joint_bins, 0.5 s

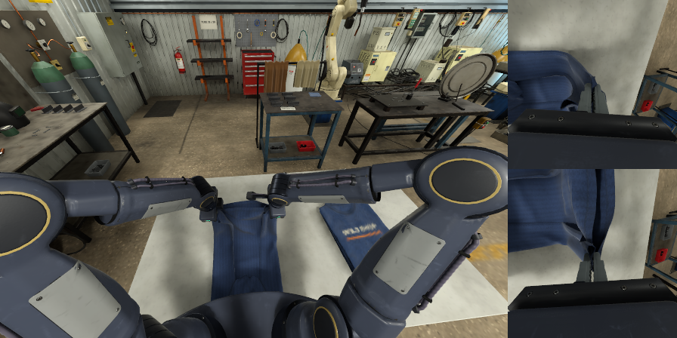R joints 7 23 35 121 -63 46 -19, 431 -121 1041, 36 -1 -93, 93 -4 36, 4. L joints -29 22 -7 119 -43 33 141, 441 105 1041, 36 -2 -93, 93 -4 36, 4. Torso joints 588. Base. Camera 55 -9 1608, 73 -7 -68, -10 -99 0

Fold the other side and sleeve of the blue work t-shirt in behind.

124 89 140 155 142 124 136 2 104 92 127 157 112 138 155 4 128 128 128 128
